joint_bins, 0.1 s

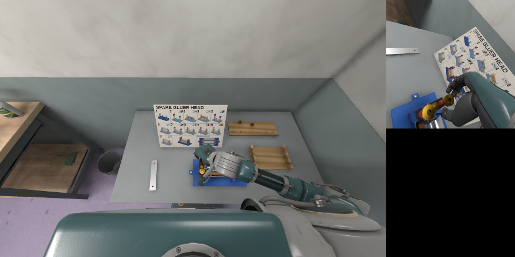R joints 9 50 -59 135 10 -63 35, 305 -48 165, 0 -1 -100, 79 61 -1, 32, tips 15 23 124, 24 70 125, 6 69 124, -10 42 59, -22 40 54. Torso joints 890. Base. Head 0 60. Camera 118 -6 795, 51 0 -86, 0 -100 0

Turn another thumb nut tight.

149 133 115 120 168 141 83 91 128 128 128 128 128 128 128 128 128 128 128 130 128 128 129 128 128 128 128 128 128
